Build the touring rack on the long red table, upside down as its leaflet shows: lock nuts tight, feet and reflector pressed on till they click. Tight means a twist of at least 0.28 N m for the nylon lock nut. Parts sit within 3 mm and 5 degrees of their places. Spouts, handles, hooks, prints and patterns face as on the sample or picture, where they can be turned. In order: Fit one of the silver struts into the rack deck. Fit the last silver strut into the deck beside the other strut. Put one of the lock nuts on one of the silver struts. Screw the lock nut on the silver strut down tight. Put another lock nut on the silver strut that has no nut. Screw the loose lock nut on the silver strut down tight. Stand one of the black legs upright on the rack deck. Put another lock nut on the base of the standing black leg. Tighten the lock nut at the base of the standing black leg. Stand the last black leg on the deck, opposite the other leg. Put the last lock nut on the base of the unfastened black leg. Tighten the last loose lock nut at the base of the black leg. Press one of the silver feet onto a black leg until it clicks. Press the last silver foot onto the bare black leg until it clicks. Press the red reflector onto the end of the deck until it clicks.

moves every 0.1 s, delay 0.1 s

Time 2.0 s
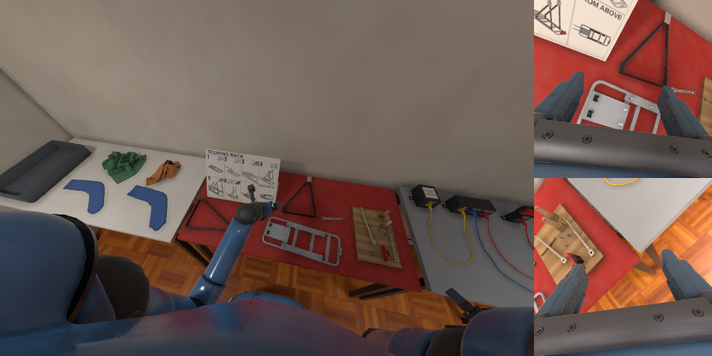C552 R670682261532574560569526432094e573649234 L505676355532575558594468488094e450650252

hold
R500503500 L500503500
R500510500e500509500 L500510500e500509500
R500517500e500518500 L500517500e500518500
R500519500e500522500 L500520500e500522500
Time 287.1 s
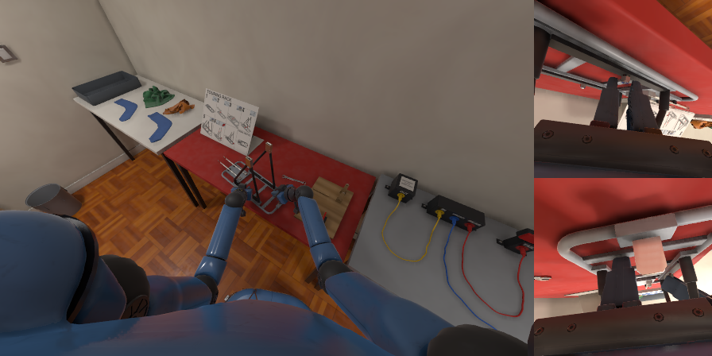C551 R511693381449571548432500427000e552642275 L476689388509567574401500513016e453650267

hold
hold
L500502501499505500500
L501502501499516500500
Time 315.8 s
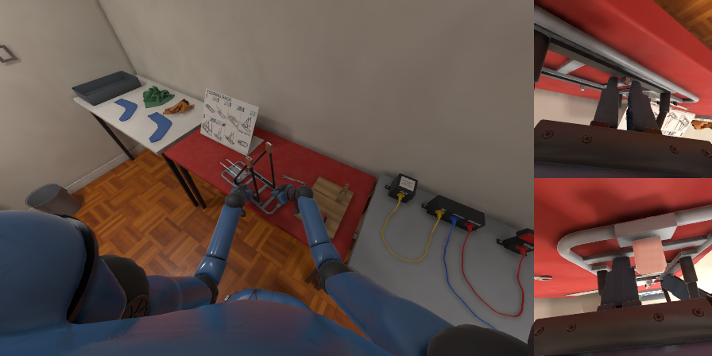C551 R511693381449571548432500427000e552642275 L476690388510567574401500513016e453650267

hold
L500501501
L500501501499503500500
L501502501499514500500
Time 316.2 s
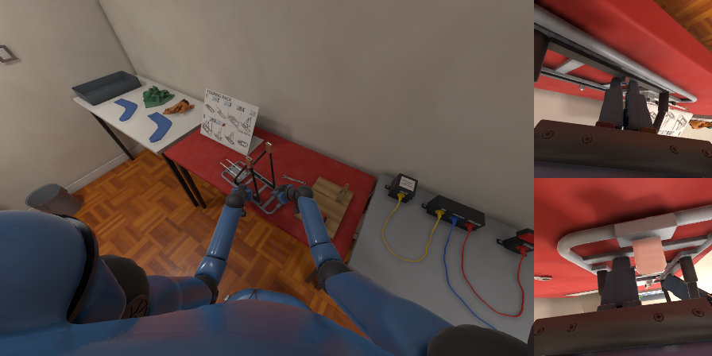C551 R511693381449571548432500427000e552642275 L476690388509567574401500513009e453650267

L502502500499525500500
L502502500500531500500
L502502500500534500500
L502502500500537501500
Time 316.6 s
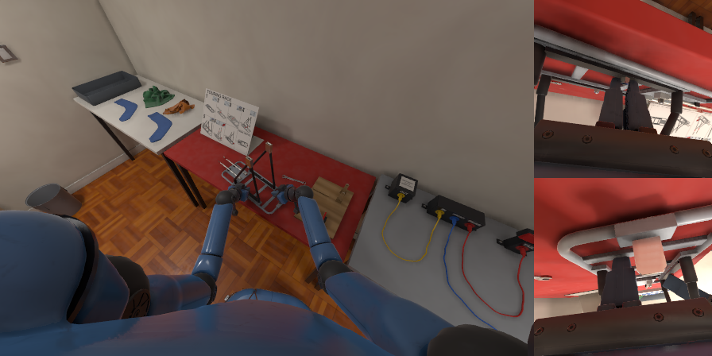C551 R511693381449571548432500427000e552642275 L477690388532567567410500543009e452649269

L502502499500540501500
L501501499500537500500
L501501499500529500500
L500501500500518501500
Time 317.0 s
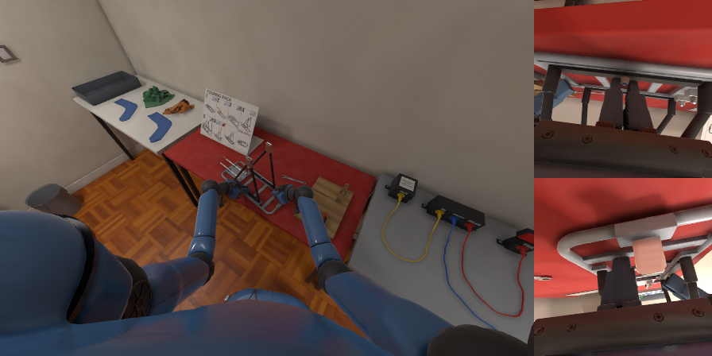C551 R511693381449571548432500427000e552642275 L478690387563567540447500585009e448646284

hold
hold
L499500501500501500510
L499500501500501500507
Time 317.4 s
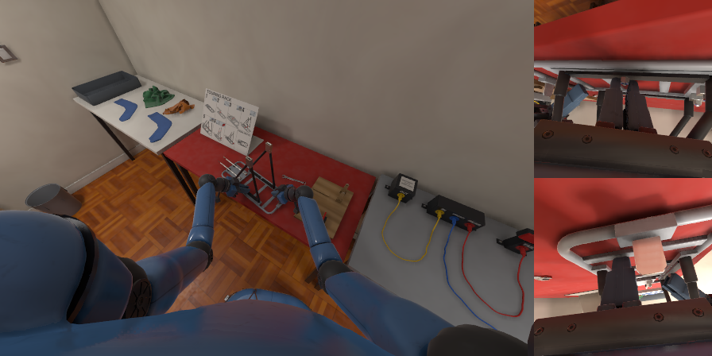C551 R511693381449571548432500427000e552642275 L478690386568567529460500592009e447643290

hold
hold
hold
L500501501
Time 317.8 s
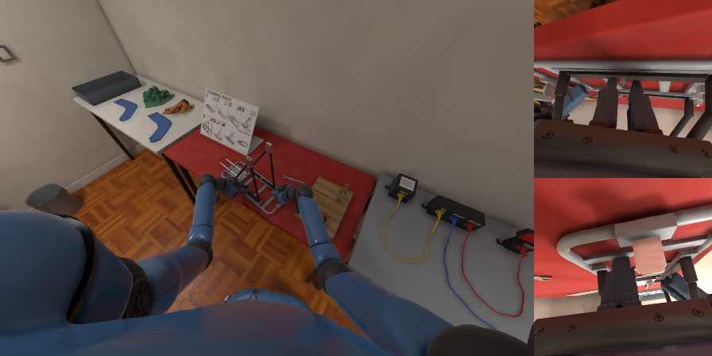C551 R511693381449571548432500427000e552642275 L478690386569567529461500592016e447643291

hold
L500501502499492500500
L500501503499479500500
L499502503500468501500
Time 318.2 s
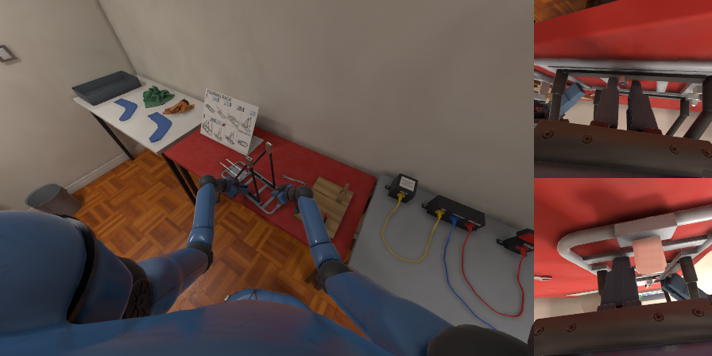C552 R511693381449571548432500427000e552642275 L478690387566567535453500588016e447644289

L498502503500461501500
L498501503500461500500
L498501503500464499500
L498501502500467499500
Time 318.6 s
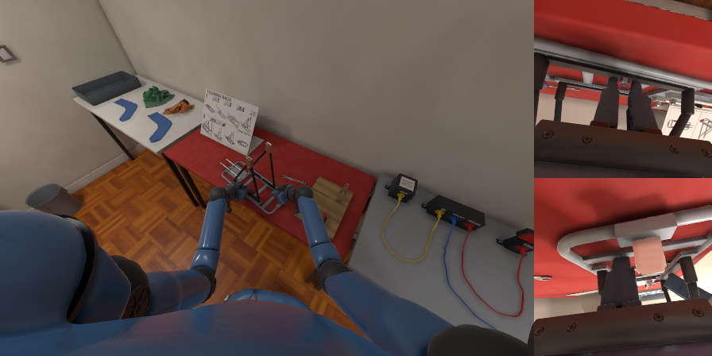C551 R511693382449571548432500427000e552642275 L477690388537568564414500550016e451649272

L498501502501472500500
L498501502501477500484
L498501501500486500500
hold
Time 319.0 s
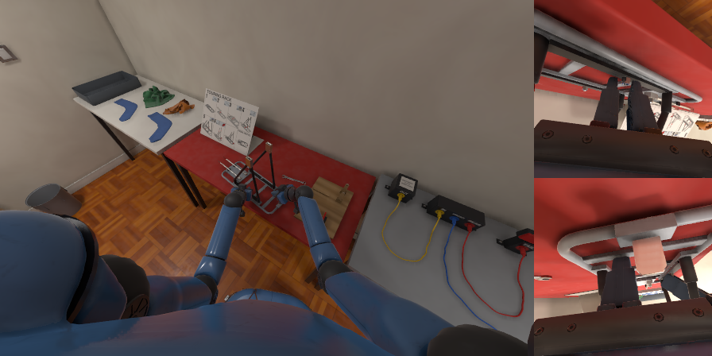C551 R511693381449571548432500427000e552642275 L476690388510567574401500514016e453650267

hold
L500501501499501499500
L501501501499511499500
L502502501499523500500
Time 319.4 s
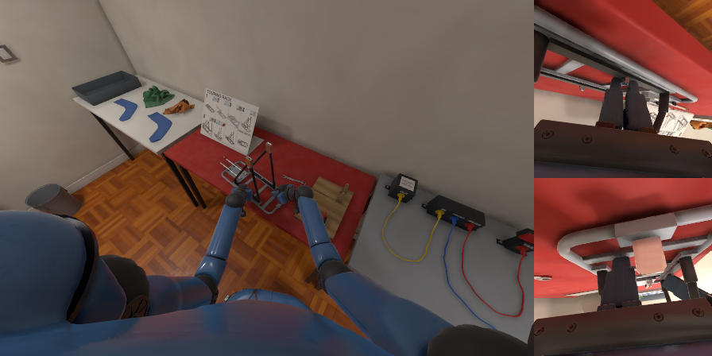C551 R511693381449571548432500427000e552642275 L476690388514567573402500519009e453650267

L502502500500531500500
L502502500500534500500
L502502500500536500500
L502502499500539501500
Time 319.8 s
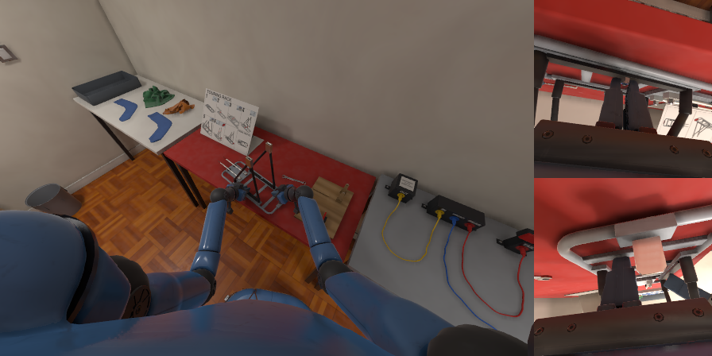C551 R511693381449571548432500427000e552642275 L477690387543567560419500558009e451649271

L502501499500538501500
L501501499500531500500
L500501500500520500510
L500500501500509500507
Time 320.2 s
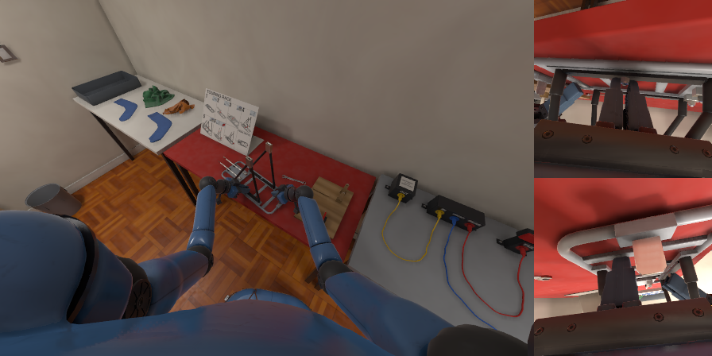C552 R511693381449571548432500427000e552642275 L478690386568566531459500591009e447644289

hold
hold
hold
hold
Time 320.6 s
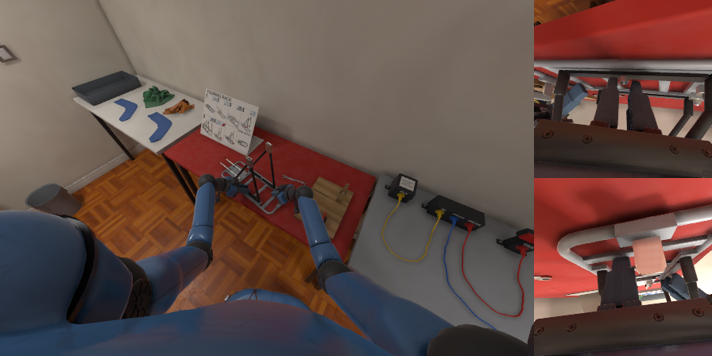C551 R511693381449571548432500427000e552642275 L478690387569566530461500592016e447643291

L500502501499495501500
L500502502499483501500
L499502503500471500500
L498502503500462500500
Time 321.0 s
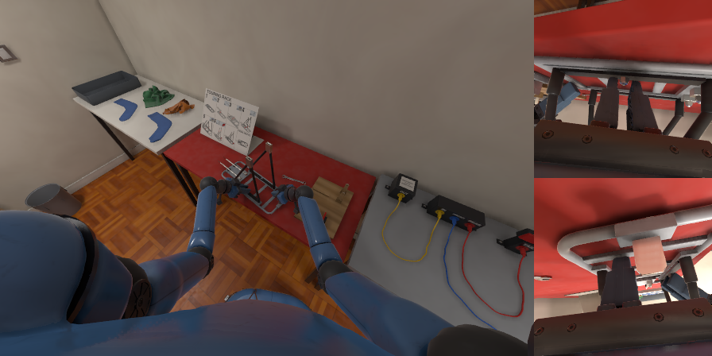C552 R511693381449571548432500427000e552642275 L478690387562567540445500584016e448645286

L497501503500460500500
L497501502500463500500
L498501502500467500500
L498501502500471500500
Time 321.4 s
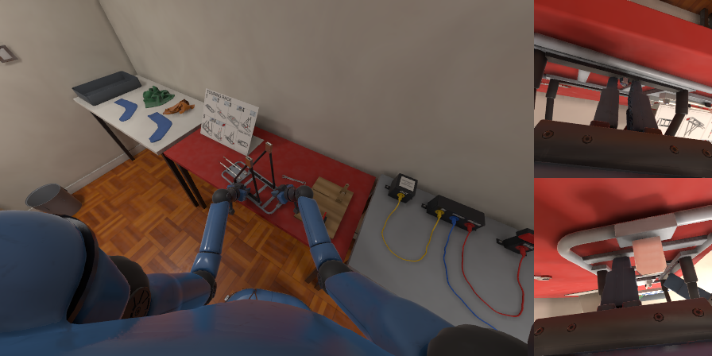C551 R511693382449571548432500427000e552642275 L476690388530568567409500541016e452649270

L498501502500475499484
L499501502500484499500
L499501502500494500500
hold
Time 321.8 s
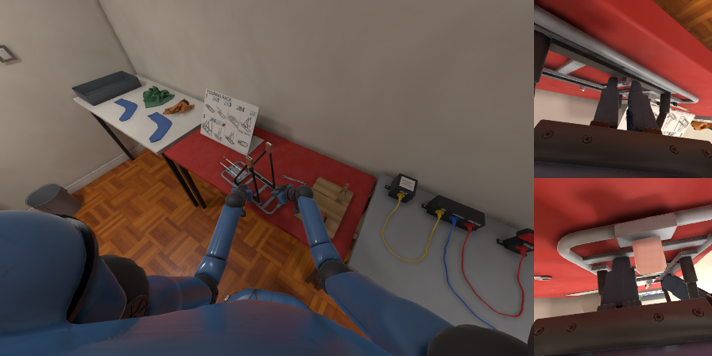C551 R511693381449571548432500427000e552642275 L476690388510567574401500513016e453650267

L499501501
hold
hold
L501501501500509500500
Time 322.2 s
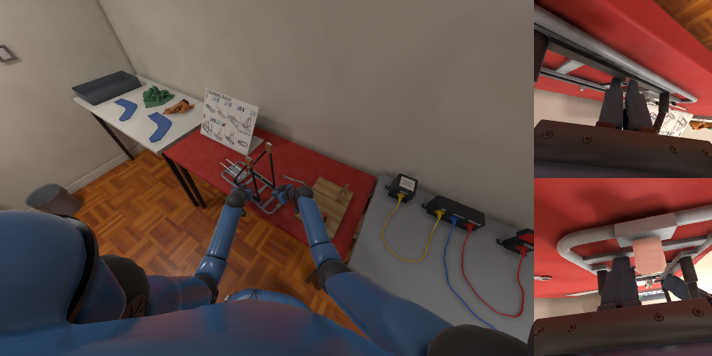C551 R511693381449571548432500427000e552642275 L476690388509567574401500512009e453650267

L502502500500521500500
L502502500499529500500
L502502500499533500500
L502502499500536500500
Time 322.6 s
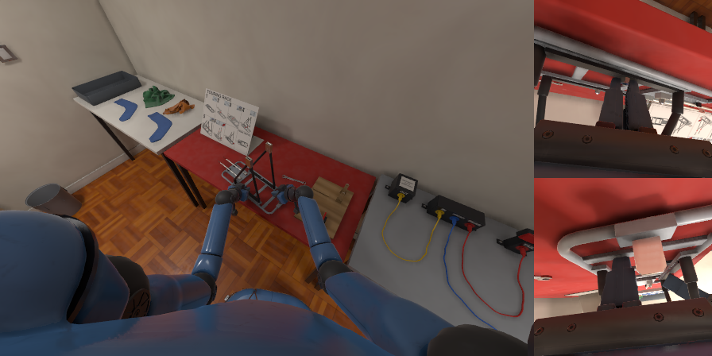C551 R511693381449571548432500427000e552642275 L477690388537567564413500550009e452649271

L502502499500539501500
L502501499500539501500
L501501499500532500500
L500501500500522500500
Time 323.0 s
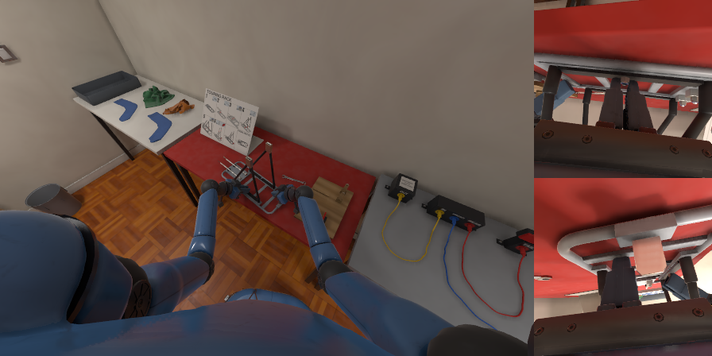C551 R511693381449571548432500427000e552642275 L478690387563567539448500585009e449646283

L500501500500511500500
L499501501
hold
hold
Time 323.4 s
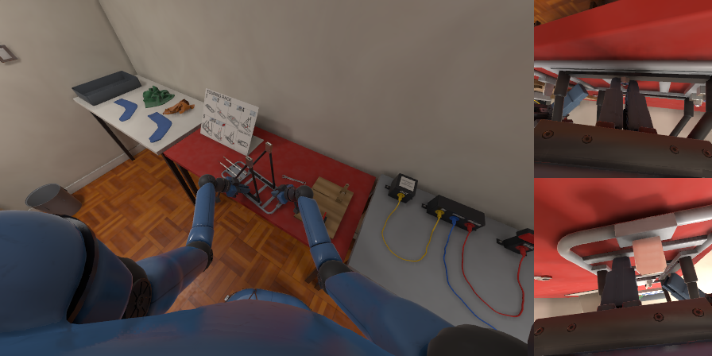C551 R511693381449571548432500427000e552642275 L478690386569566530460500592009e447643290

L499501501500501501510
L499501501500501501507
hold
hold
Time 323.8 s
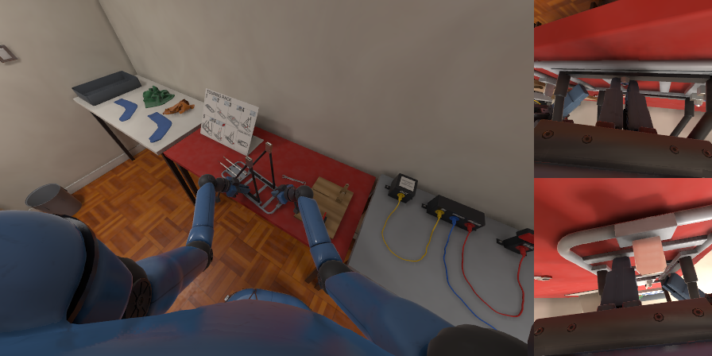C551 R511693381449571548432500427000e552642275 L478690386569566529461500592009e447643291

hold
hold
L500501501499499500500
L500501502499491500500
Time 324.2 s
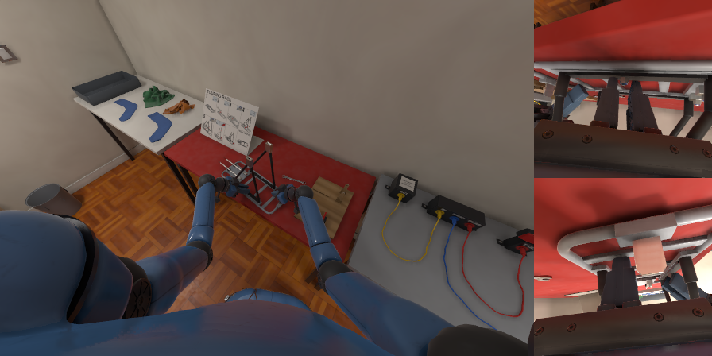C551 R511693381449571548432500427000e552642275 L478690386568567529461500592016e447643291

L500501503500479500500
L499502503500468501500
L498502503499460500500
L498501503500461500500
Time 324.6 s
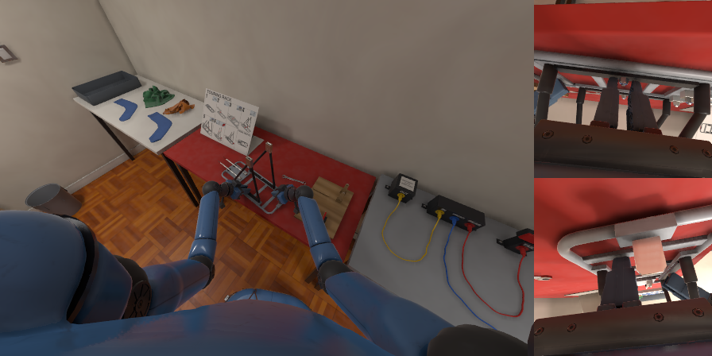C551 R511693382449571548432500427000e552642275 L477690388549568555425500566016e450648276

L498501502500465500500
L498501502500468500500
L498501502500472499500
L498501502500477499484
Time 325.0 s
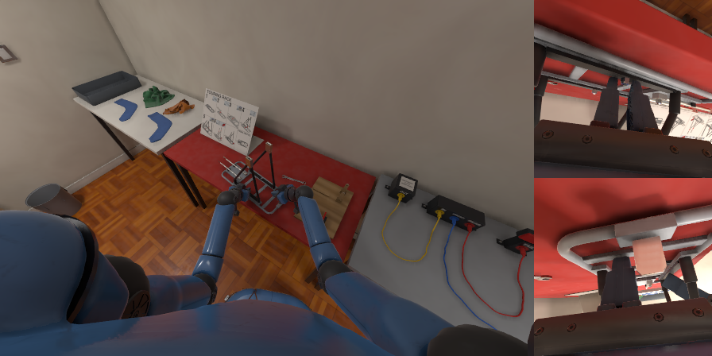C551 R511693381449571548432500427000e552642275 L476690388518567572403500524016e453650267

L498501502500487500500
hold
L499501501500499500500
hold
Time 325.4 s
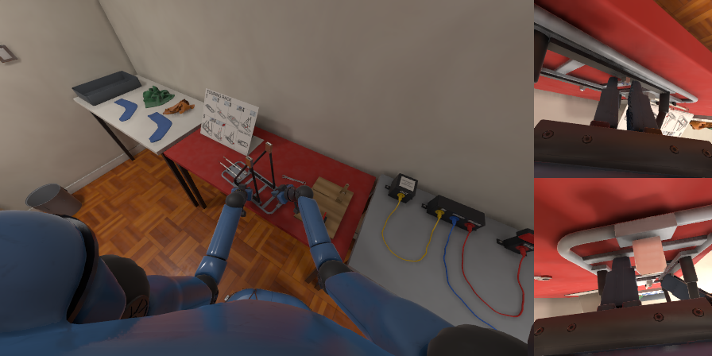C551 R511693381449571548432500427000e552642275 L476690388509567574401500512010e453650267

hold
L500501501500502500500
L501502500499513500500
L502502500499525500500
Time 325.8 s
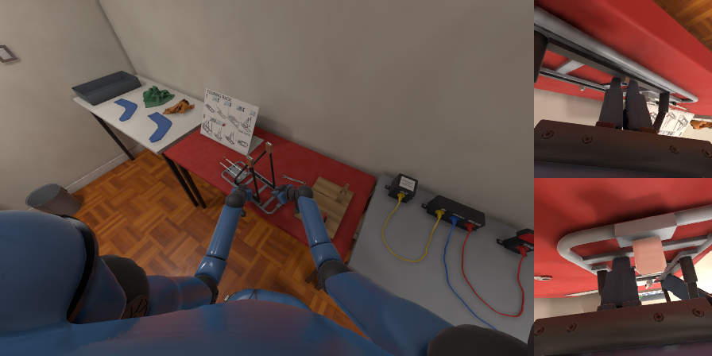C551 R511693381449571548432500427000e552642275 L476690388515567573402500520009e453650267

L502502500499531500500
L502502499500533500500
L502502499500536500500
L502502499500540501500
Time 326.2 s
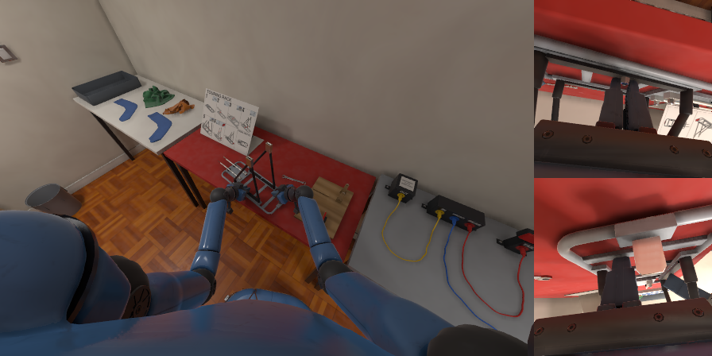C551 R511693381449571548432500427000e552642275 L477690387548567557424501565009e450648275

L501501499500538501500
L501501499500530500500
L500501500500519500510
L499501501500509501507
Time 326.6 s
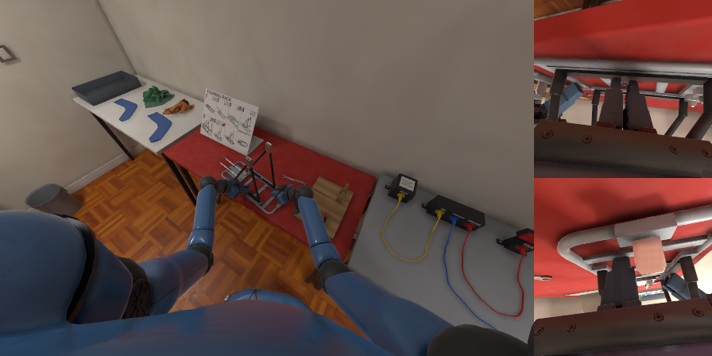C552 R511693381449571548432500427000e552642275 L478690386568567530459500591009e447643290

L499501501500502501500
hold
hold
hold
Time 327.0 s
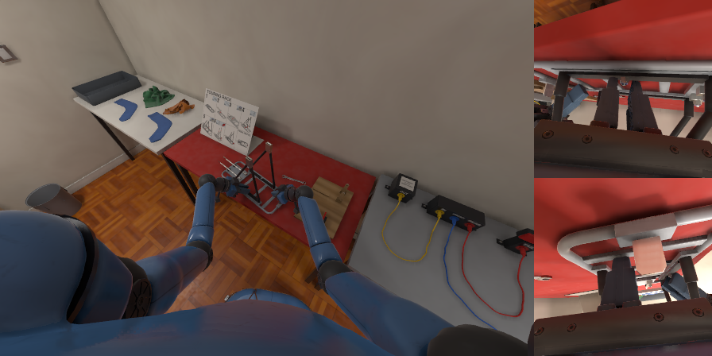C551 R511693381449571548432500427000e552642275 L478690386568567529461500592016e447643291

L500501502500493500500
L500501503500481500500
L499502503499470500500
L498502503499462500500
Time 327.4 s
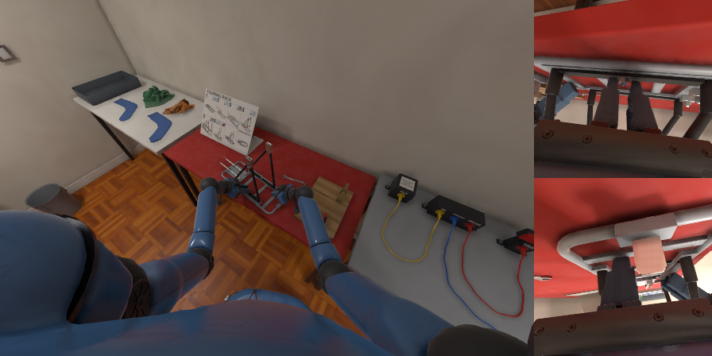C551 R511693381449571548432500427000e552642275 L478690387561567541444500583016e448645286

L498501502500460500500
L498501502500464500500
L497501503500467500500
L497501503500471500500
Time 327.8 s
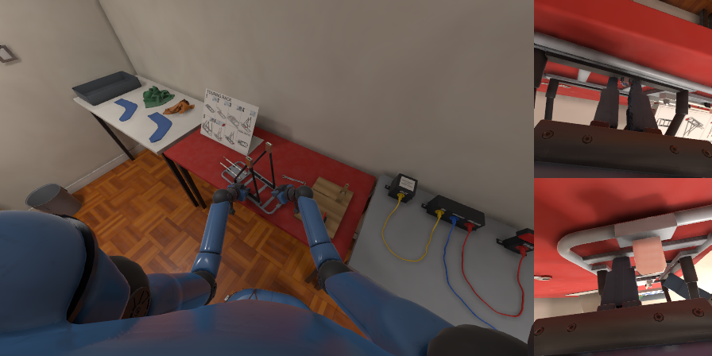C551 R511693381449571548432500427000e552642275 L476690388526568569406500535016e452650268

L498501502501476500484
L499501501501485500500
hold
hold
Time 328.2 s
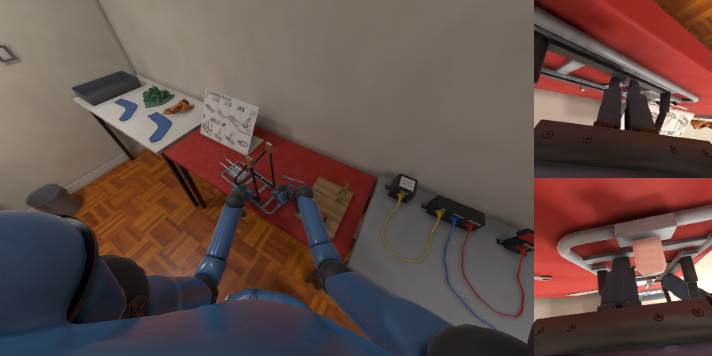C551 R511693381449571548432500427000e552642275 L476690388509567574401500512009e453650267

hold
L501502501499510500500
L502502500499523500500
L502502500499530500500
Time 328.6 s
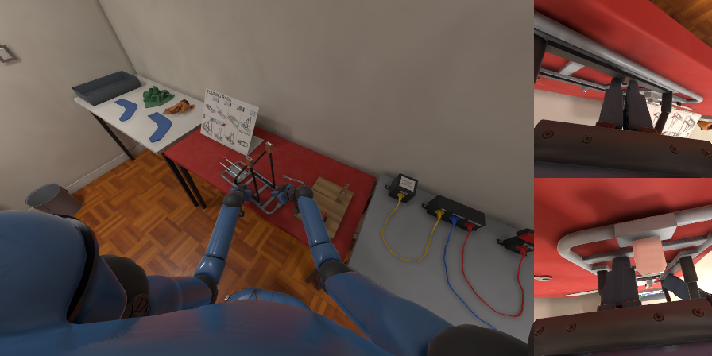C551 R511693381449571548432500427000e552642275 L476690388517567572403500523009e453650267

L502502500499533500500
L502502500499536500500
L502502499500539500500
L502501499500539500500
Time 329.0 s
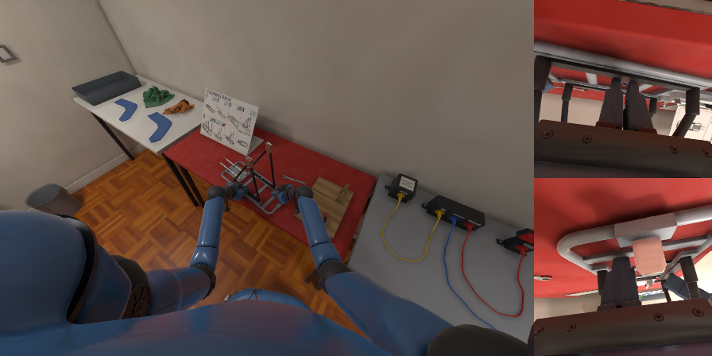C551 R511693381449571548432500427000e552642275 L477690387555567550432500574009e450647278

L501501499500532500500
L500501500500521500500
L500501501500510501500
hold
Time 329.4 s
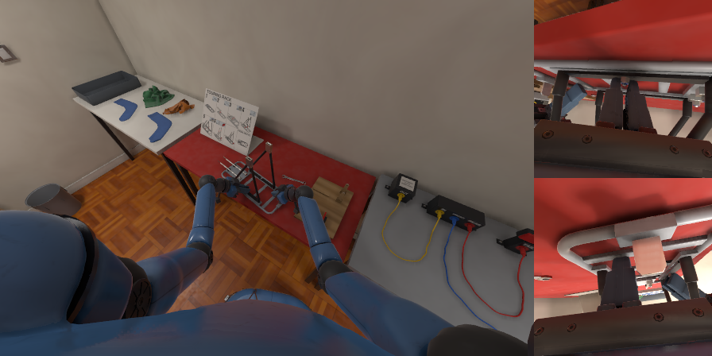C551 R511693381449571548432500427000e552642275 L478690386568567530460500592009e447644290

hold
L499501501500500500510
L499501501500500500507
hold
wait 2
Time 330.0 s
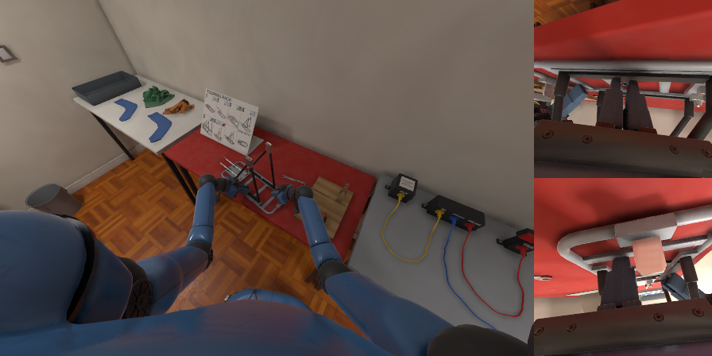C551 R511693381449571548432500427000e552642275 L478690386568567529461500592015e447643290

hold
hold
hold
L500501502500491500500
L500501502499480500500
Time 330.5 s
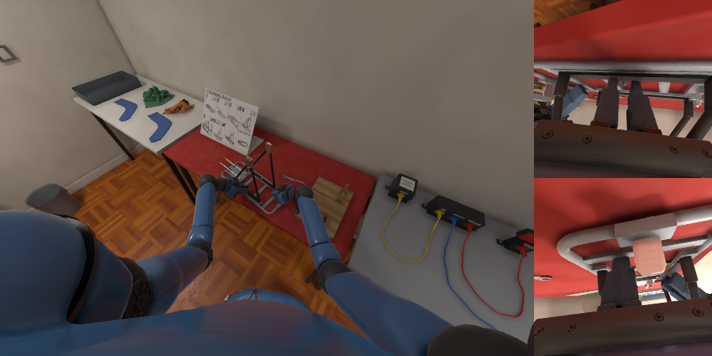C551 R511693381449571548432500427000e552642275 L478690387568567531459500591016e447643290

L499502502499473500500
L498502503500468500500
L498502502500466500500
L498502502500467500500
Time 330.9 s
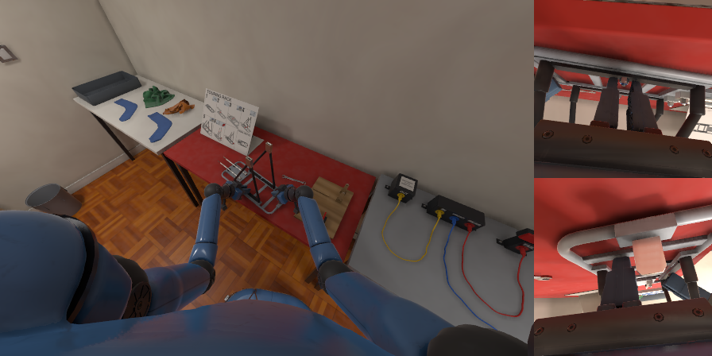C551 R511693382449571548432500427000e552642275 L477690387545567559421500561016e451649274

L498502502500468500500
L498502502500469500500
L498501502500474500500
L499501503500480499484
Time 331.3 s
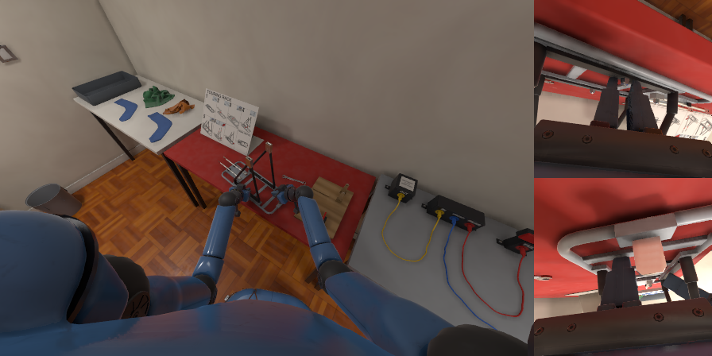C551 R511693382449571548432500427000e552642275 L476690388518567572403500525016e453650267

L499501502500488499500
hold
hold
L500501501499501500500
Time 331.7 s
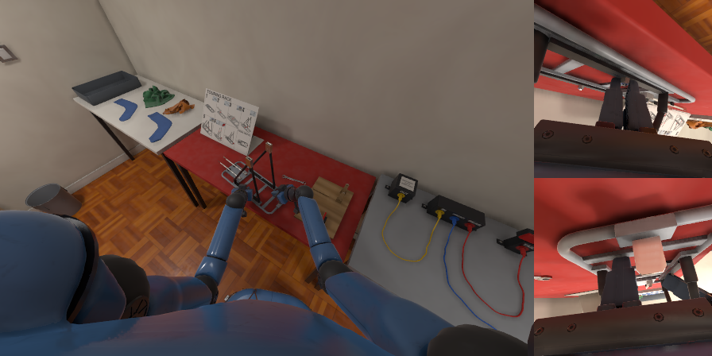C551 R511693381449571548432500427000e552642275 L476690388508567574401500510009e454650267

L501501500499507500500
L501502500499515500500
L502502500499521500500
L502502500500524500500
